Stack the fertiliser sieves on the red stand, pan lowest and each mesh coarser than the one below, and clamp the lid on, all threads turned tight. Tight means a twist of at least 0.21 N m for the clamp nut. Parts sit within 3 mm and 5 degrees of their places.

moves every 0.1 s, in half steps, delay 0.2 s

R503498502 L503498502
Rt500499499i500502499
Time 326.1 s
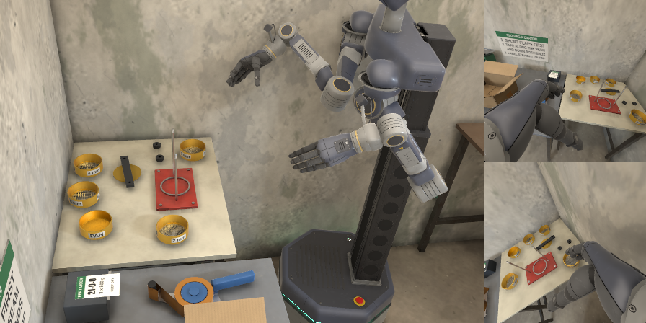C536 R512698650474563427417524550096t515488623i521606624m504606625r487607622l472604602e590687617 L558693537453571553581511557096t515512623i521394624m504394625r487393622l472396602e653719543

Rt500492497i500509496m500505498r500503499
Rt498485492i500516491m500513492r500510495l499505497
R501500503t499480487i500521485m500518487r500516490l499511492
Rt500483487i500515488m500518486r500516488l498518484
Rt500491492i500510490l499513487
Rt501496495i500506494m500506495r500508493
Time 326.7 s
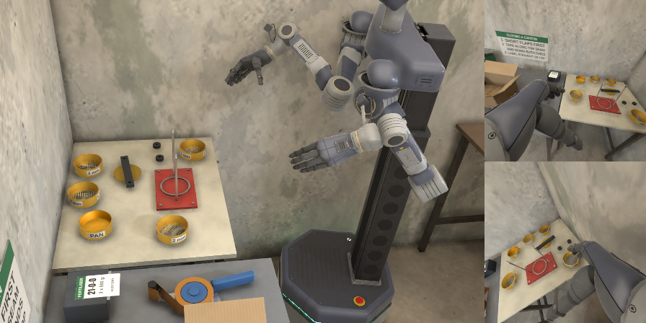C536 R512698650474563427417524550096t514474616i521619618m504618618r487616617l471609599e590687617 L558693537453571553581511557096t515512623i521394624m504394625r487393622l472396602e653719543

Rr500506495l499504495
hold
B502501503
Rl500501499 B507504512
B514509525
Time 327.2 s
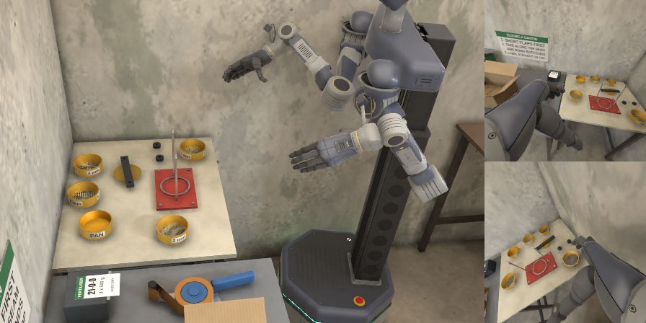C536 R512698650474563427417524550096t515464606i521630607m504630608r487630605l469624584e590687617 L558693537453571553581511557096t515512623i521394624m504394625r487393622l472396602e653719543

B521514537
B527518547
L495502497 B531521556
B535524564
B538527569
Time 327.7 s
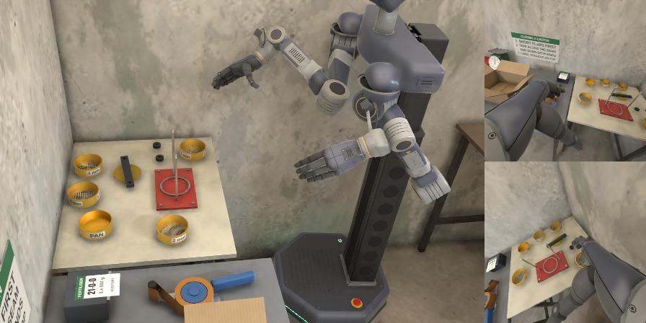C536 R502698632482563424412524540096t515464606i521630607m504630608r487631605l469625583e583687606 L560693525448571547575511566096t515512623i521394624m504394625r487393622l472396602e653719540

B539528572
B540529574
B540529574
B539527571
B536525566
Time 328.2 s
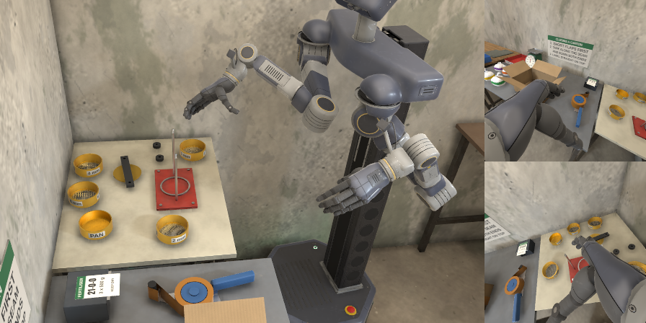C536 R485698581504563422404524515096t515464606i521630607m504630608r487631605l469625583e570687579 L570693493437571531554511583096t515512623i521394624m504394625r487393622l472396602e656719534

B532523559
B528519551
B522515541
B516511530
B510506518
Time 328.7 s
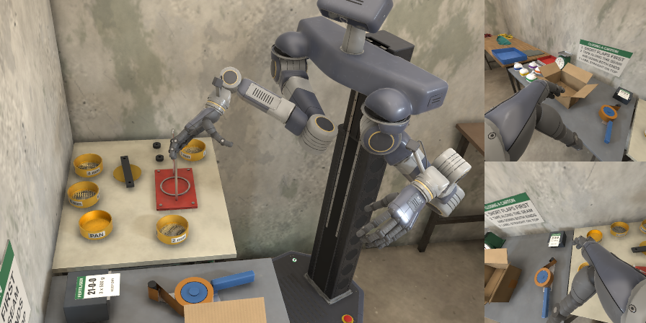C536 R483698533522563426403524492096t515464606i521630607m504630608r487631605l469625583e566687551 L586693468431571515532511594096t515512623i521394624m504394625r487393622l472396602e660719529

hold
hold
hold
hold
hold
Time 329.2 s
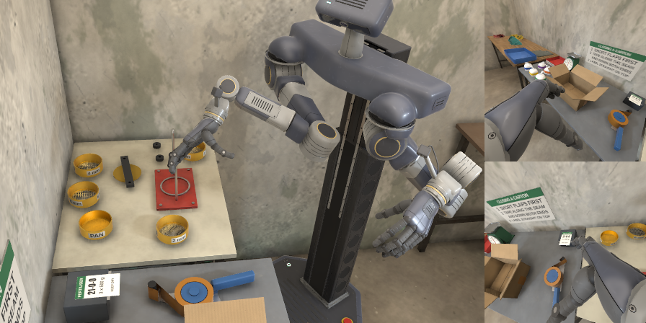C536 R484698521527563427404524486096t515464606i521630607m504630608r487631605l469625583e565687544 L591693463431571511527511596096t515512623i521394624m504394625r487393622l472396602e661719528

hold
hold
hold
R501498506
hold
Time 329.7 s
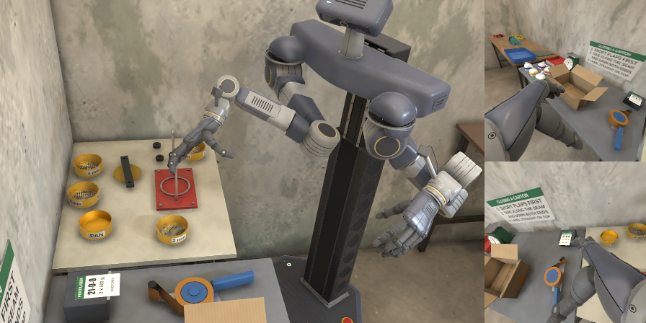C536 R484698521527563427404524486096t515464606i521630607m504630608r487631605l469625583e565687545 L591693463431571511527511596096t515512623i521394624m504394625r487393622l472396602e661719528

hold
R496498502499500502500
R489492502500500504500
R480486501499500509500
R473478502497500512500e479512496
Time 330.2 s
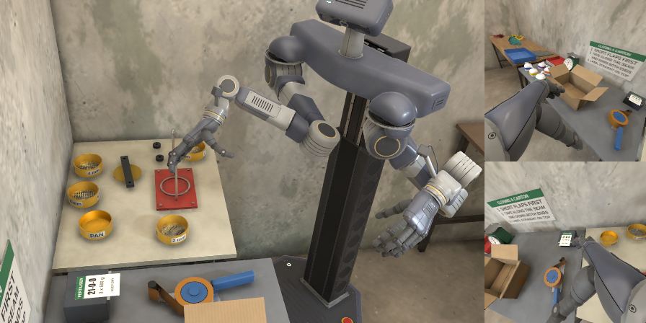C536 R484698521526563427404523486096t515464606i521630607m504630608r487631605l469625583e565687545 L592693463431571511527511596096t515512623i521394624m504394625r487393622l472396602e661719528

R464470501496500517500e467516496
R457464501498498522500e463518495
R450460501497498527500e457520496
R444454502498500529500e452522498
R440450504500498533500e443526499
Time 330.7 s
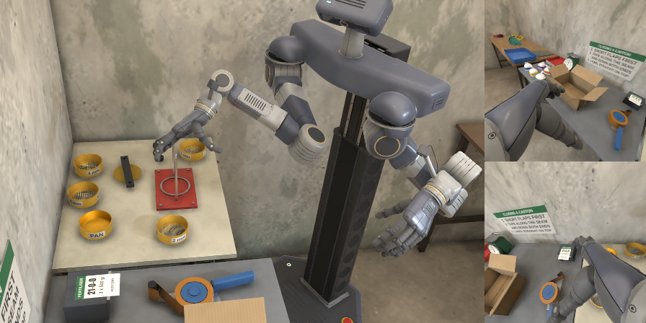C536 R473690521516565426401507484096t515464606i521630607m504630608r487631605l469625583e558689543 L591693463431571511527511596096t515512623i521394624m504394625r487393622l472396602e661719528

R439448506502496537500e436528504
R438450508504496538500e432530509
R438450508506496539500e429532514
R441454507510496540500e424536523
R441462507513494539500e421538530
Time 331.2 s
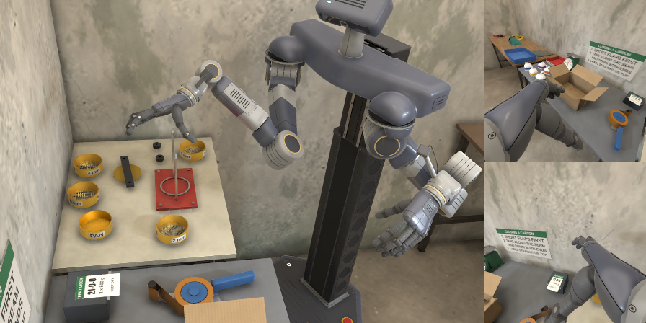C536 R455677521495570428405474481096t515464606i521630607m504630608r487631605l469625583e540696544 L591693463431571511527511596096t515512623i521394624m504394625r487393622l472396602e661719528

R441472507516492539500e419536538
R441484510520492536500e420536546
R443498511522490533500e422538555
R443514511524488530500e427538562
R442532513526488526500e433538571
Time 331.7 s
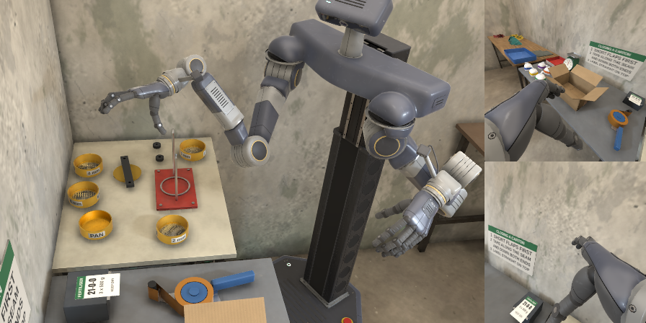C536 R438669523474575440422446467096t515464606i521630607m504630608r487631605l469625583e518706553 L591693463431571511527511596096t515512623i521394624m504394625r487393622l472396602e661719528

R444546517526488522500e440536578
R448560519530486517500e445534581
R451570516529482514500e452530586
R460574507526478514500e458524585
R470568495524476515500e465514577
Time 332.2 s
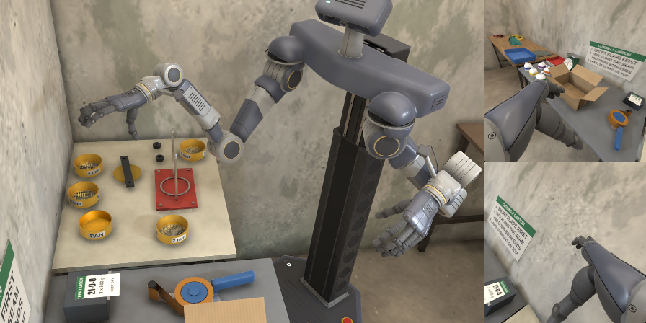C536 R422682527464583458440444442096t515464606i521630607m504630608r487631605l469625583e499715573 L591693463431571511527511596096t515512623i521394624m504394625r487393622l472396602e661719528

R480558483522474514500e468504565
R489550472521472516500e469494556
R493548470519472515500e470490550
R495550475517474514500e473486547
R493554481519478512500e476484544
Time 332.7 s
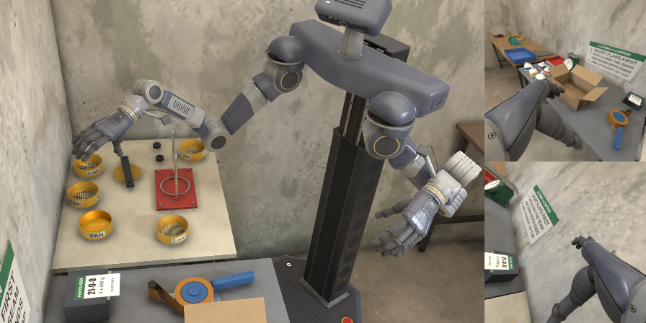C536 R415700523461587468465454418096t515464606i521630607m504630608r487631605l469625583e489718594 L591693463431571511527511596096t515512623i521394624m504394625r487393622l472396602e661719528

R491558492518480509500e477482543
R489562502516484508500e480484542
R484566514516488505500e484486540
R482566521514490504500e485484538
R479566529513492501500e488484537
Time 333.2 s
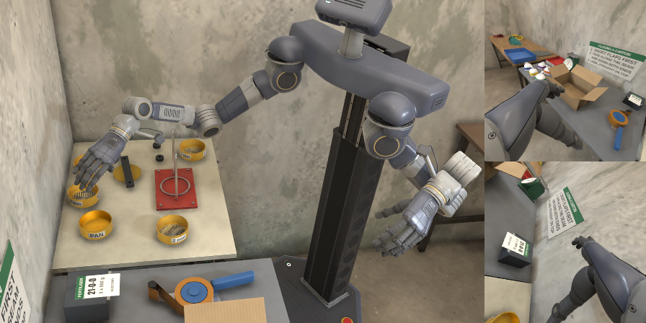C536 R412717520458588476486468406096t515464606i521630607m504630608r487631605l469625583e482714606 L591693463431571511527511596096t515512623i521394624m504394625r487393622l472396602e661719528

R479564536513496501500e490486534
R480558539512498503500e491486532
R480554542511498502500e493488529
R480548542510500499500e494488525
R481542540509500501500e494488520
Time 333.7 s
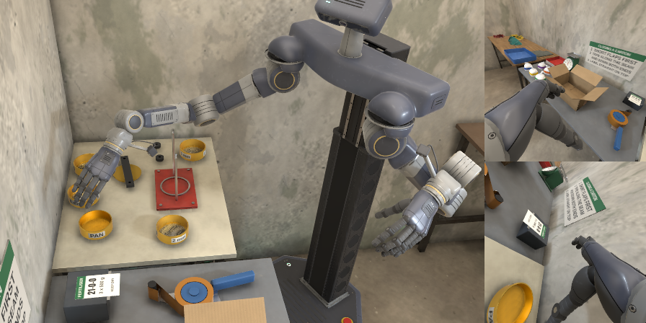C536 R405735530457589486492480402096t515464606i521630607m504630608r487631605l469625583e479710616 L591693463431571511527511596096t515512623i521394624m504394625r487393622l472396602e661719528

R486534536509500501500e495490518
R489528531507502500500e498492515
R491520525504502500500e498494511
R495512518e500496507
R499506509502500501500
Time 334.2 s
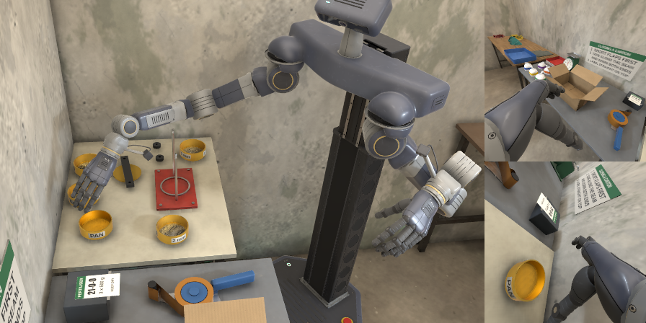C536 R401746540457590493491488401096t515464606i521630607m504630608r487631605l469625583e478707622 L591693463431571511527511596096t515512623i521394624m504394625r487393622l472396602e661719528

R501502503
hold
R502498501
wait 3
R503496502
hold
hold
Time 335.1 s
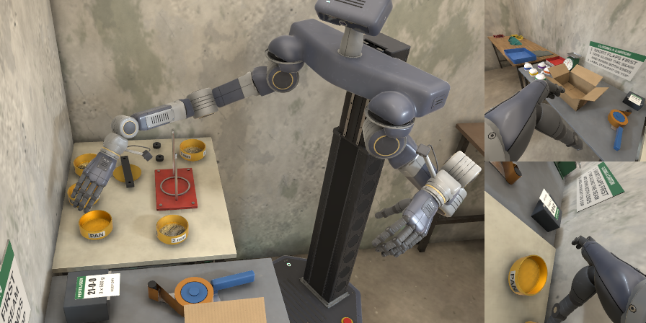C536 R400747542457590494491489401096t515464606i521630607m504630608r487631605l469625583e478707623 L591693463431571511527511596096t515512623i521394624m504394625r487393622l472396602e661719528

R502502501t500501501i500499501m500500501r500499501l500499501
R503516499t500507507i500490508m500491508r500490508l502492509
R505536496t500512510i500488510m500488510r500488510l502490510
R505554496500498500500t500511509i500489509m500488509r500489508l502491509
R505562496t500507505i500495504m500494504r500495504l501497503
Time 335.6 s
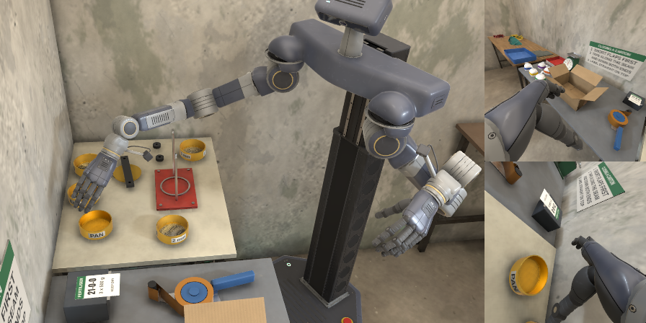C536 R400749541457590494491489401096t515465608i521628609m504628610r487628607l470623586e478707623 L591693463431571511527511596096t515512623i521394624m504394625r487393622l472396602e661719528

R507554497t500501501i500498501m500499500l500499502
R503538499t500509503i500492503m500496501r500499501l500499501
R502520501t500498498i500499500m500499500
Rt500500499m500500501
Rt500506502i500497501m500498501
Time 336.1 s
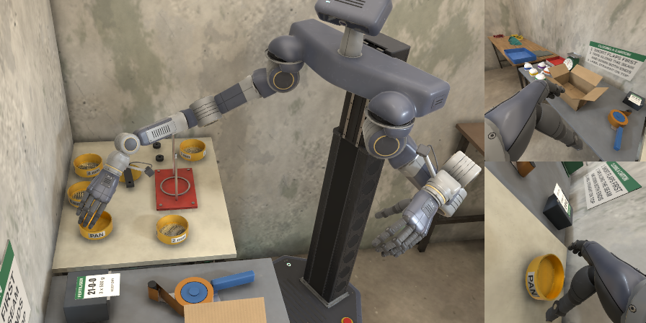C536 R401763540457590494492489401096t515478618i521615618m504617619r487618615l472614595e481713619 L591693463431571511527511596096t515512623i521394624m504394625r487393622l472396602e661719528

Rt500499500i500501500m500501500
R502502501
R501522503500498500500
R501544503
R502548501
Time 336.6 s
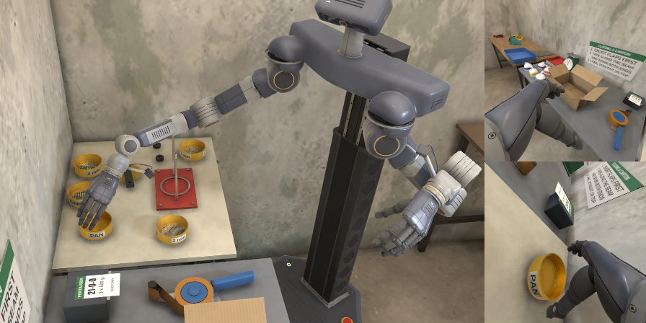C536 R401764540457590494492489401096t515479618i521615619m504616619r487617616l472612597e482713619 L591693463431571511527511596096t515512623i521394624m504394625r487393622l472396602e661719528

R501538503
R502520501
hold
hold
hold
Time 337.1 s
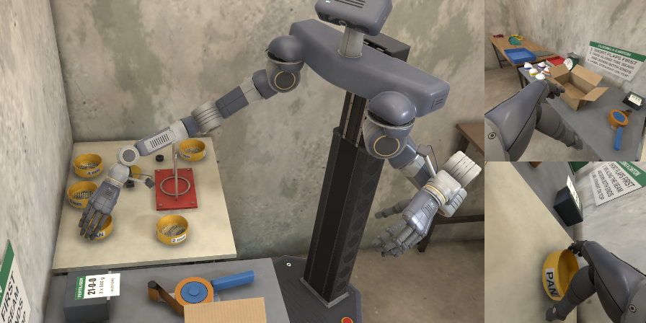C536 R401775540457590494492489401096t515477617i521616618m504617619r487617616l472612596e483715615 L591693463431571511527511596096t515512623i521394624m504394625r487393622l472396602e661719528

Rt500508505i500492505m500492505r500491505l500487509
Rt500512506i500488506m500488506r500487506l500485509
Ri500487506m500488505r500488505l500491506
Rt500513503i500499500m500488502r500489502l500497502
Rt500506502i500499500m500501500r500498500l500505498
Rt500517504i500492502m500499500
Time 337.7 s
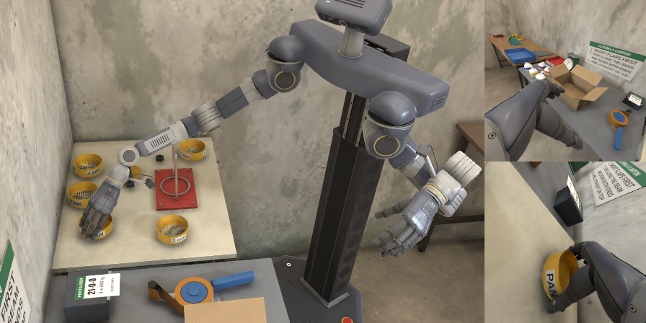C536 R401775540457590493492489401096t515486622i521607623m504606625r488606621l472597606e483715614 L591693463431571511527511596096t515512623i521394624m504394625r487393622l472396602e661719528

Rt500529504i500485504m500494501r500500501
Rt501532503i499483504m500490501r500495501
R502488501t501534503i499481505m500485502r501491502l499501500e495494508
R502472501i499479505m500484501l499499501e492490516
R499446502t500533502i499478505
